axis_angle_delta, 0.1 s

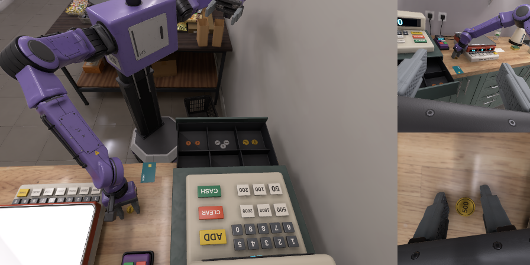R 574 -514 16, 29 -15 -95, -47 -88 0, 44. L 387 146 393, 28 -96 -7, -96 -28 3, 94. Camera 815 -472 709, -35 44 -83, 74 67 5

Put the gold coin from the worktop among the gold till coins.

right position: 0.0 0.0 -0.3; rotation: 0.60 0.80 0.08 0.1
left position: 0.1 -0.1 0.0
